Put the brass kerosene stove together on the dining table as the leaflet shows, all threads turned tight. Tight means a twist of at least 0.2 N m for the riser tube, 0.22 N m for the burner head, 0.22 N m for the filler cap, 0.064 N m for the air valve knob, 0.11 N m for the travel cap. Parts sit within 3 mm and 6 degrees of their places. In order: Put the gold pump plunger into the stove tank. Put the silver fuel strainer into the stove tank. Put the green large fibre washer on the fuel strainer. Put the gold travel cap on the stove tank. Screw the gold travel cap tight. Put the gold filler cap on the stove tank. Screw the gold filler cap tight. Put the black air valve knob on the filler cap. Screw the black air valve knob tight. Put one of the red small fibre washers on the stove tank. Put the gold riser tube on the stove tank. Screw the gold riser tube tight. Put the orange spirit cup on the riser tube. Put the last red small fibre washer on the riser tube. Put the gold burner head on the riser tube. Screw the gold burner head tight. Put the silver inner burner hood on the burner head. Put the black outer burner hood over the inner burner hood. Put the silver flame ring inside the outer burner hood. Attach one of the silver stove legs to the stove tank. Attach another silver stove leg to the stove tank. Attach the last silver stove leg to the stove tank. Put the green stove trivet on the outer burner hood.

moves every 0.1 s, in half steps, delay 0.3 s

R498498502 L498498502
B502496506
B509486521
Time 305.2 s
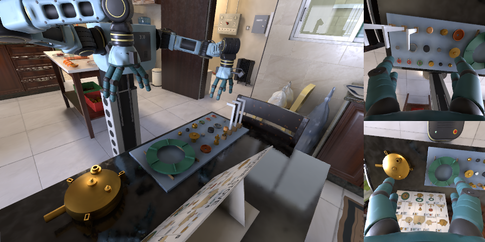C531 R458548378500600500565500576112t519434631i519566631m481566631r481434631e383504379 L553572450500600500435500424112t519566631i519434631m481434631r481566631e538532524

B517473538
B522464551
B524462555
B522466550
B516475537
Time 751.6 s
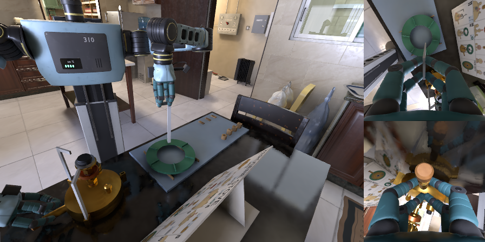C531 R411620322569563536434534568015t518484630i519514630m481505630r481495630e324559355 L484559384502600501538500408000t519507631i519492631m481492631r481507630e522514452

L389510414498470502500
L389518414498472502500e427492383
L400532423498478502500e427498399
L419548439498484502500
L444554459
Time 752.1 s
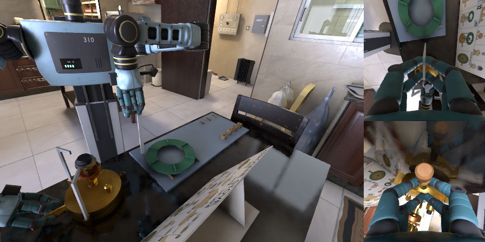C531 R411620322569563536434534568015t518483630i519514630m481505630r481495630e324559355 L461560365501600502559501419000t519507631i519492631m481492631r481507630e513510424

L469550480
L487534494
L496520501
hold
hold
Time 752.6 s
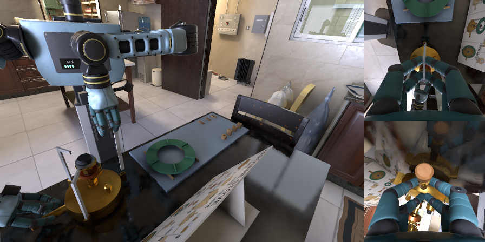C531 R411620322569563536434534567015t518483630i519514630m481505630r481495630e324559355 L448570354500600502566501425000t519507631i519492631m481492631r481507630e501511408

hold
hold
hold
hold
L503498504
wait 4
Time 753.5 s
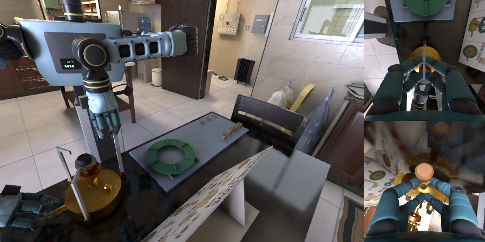C531 R411620322569563536434534567015t518483630i519514630m481505630r481495630e324559355 L448571354500600501566501425000t519507631i519492631m481492631r481507630e501512408

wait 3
L499500506
L499502506
L497506508
L497508506
hold
L501506504
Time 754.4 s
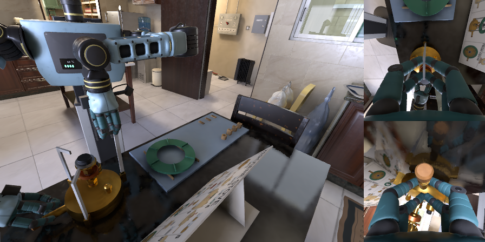C531 R411620322569563536434534567015t518483630i519514630m481505630r481495630e324559355 L448572354500600501566501425000t519507631i519492631m481492631r481507630e502512408

L501508504
L500512502
Rt501513495 L500512502
L502514500502498500500
L504512497502498502500
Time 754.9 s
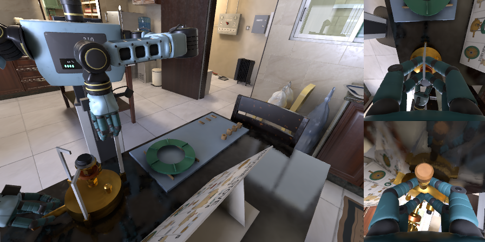C531 R411620322569563536434534567015t518483630i519514630m481505630r481495630e324559355 L447574355500600501566501425000t519507631i519492631m481492631r481507630e502513408

L504512497502498502500t500487494m500522487
L502512500
L500514502
L500514502
L500514502
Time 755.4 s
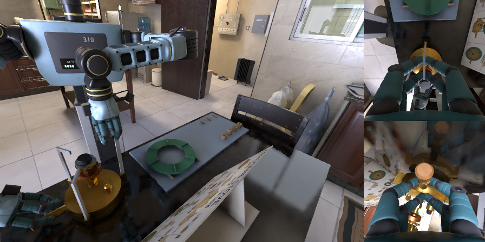C531 R411620322569563536434534567015t519484630i519514630m481505630r481495630e324559355 L448577354499600503567502425000t519507631i519492631m481492631r481507630e501515407

L500512502
L500512502502498500500
L500512500
L502514500
L502514502
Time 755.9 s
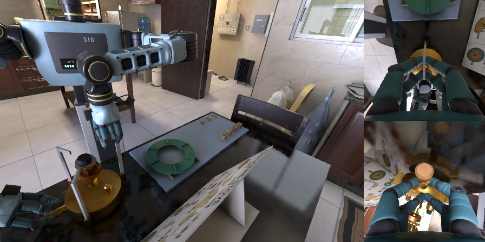C531 R411620322569563536434534567015t519484630i519514630m481505630r481495630e324559355 L448580354499600503567503425000t519507631i519492631m481492630r481507630e501516407

L500512502
L501512504
hold
hold
L500498502
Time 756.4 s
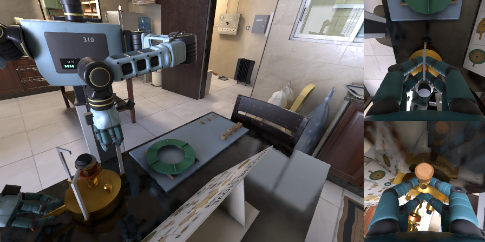C531 R411620322569563536434534567015t519484630i519514630m481505630r481495630e324559355 L448583353499600503567503426000t519507631i519492631m481492630r481507630e501518407

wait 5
Lt500490495i500518491m500517491r500485492
Lt500496499i500506498m500506498r500495498
Lt500501500i500499500m500499500r500501500
Lt500503500i500497500m500497500r500503500
Lt500505500i500495500m500495500r500505500
Lt500511499i500489499m500489500r500512500
Lt500509500i500491499m500491500r500509501
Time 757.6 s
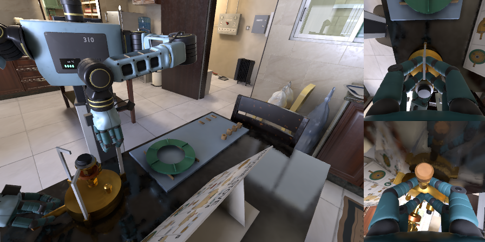C531 R411620322569563536434534567015t519483630i519514630m481505630r481495630e324559355 L448583353499600503567503426001t519508631i519491632m481491631r481509630e501518407

Li500494499m500494500r500505501
Li500499500
hold
hold
hold
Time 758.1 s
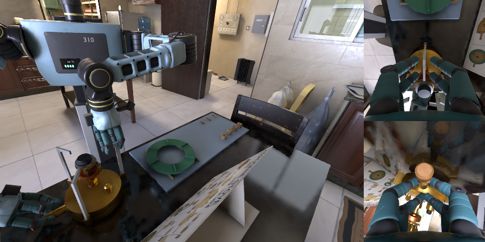C531 R411620322569563536434534567015t519483630i519514630m481505630r481495630e324559355 L448583354499600504567503426022t519519631i519481631m481481631r481519631e501518407

L501486504
L503472506t500506500i500494500m500494500r500506500
L517456522t500517500i500482500m500483500r500518500
L536452541498496500500t500519500i500481500m500481500r500519500
L566478568498492500500
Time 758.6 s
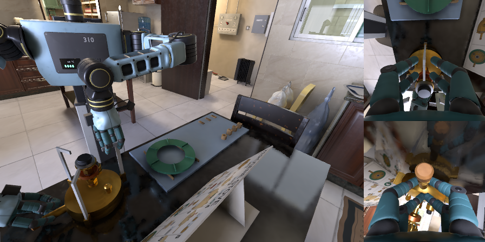C531 R411620322569563536434534567015t519484630i519514630m481505630r481495630e324559355 L448583354499600504567503426022t519519631i519481631m481481631r481519631e501518407

L591516586498486498500
L609546590498484498500
L619564586497482496500r500502500
Ri501479489 L626570575497480496500
L630574565499478496500
